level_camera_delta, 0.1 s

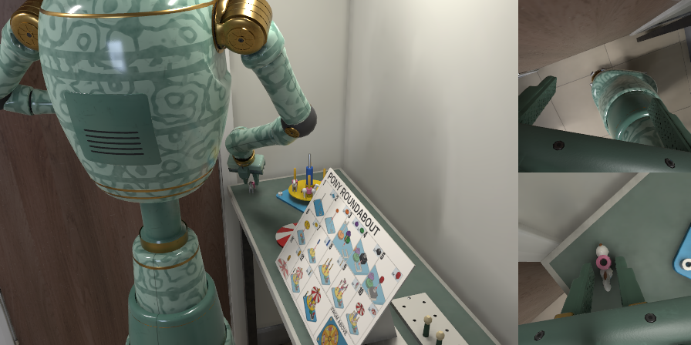R -56 821 1540, 12 88 45, 97 0 -25, 27. L -427 689 1431, 7 98 20, 95 0 -31, 110. Base. Camera 866, -2 46 89, 100 4 0

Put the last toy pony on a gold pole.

R501515508500500500500 L500500500 B500500500
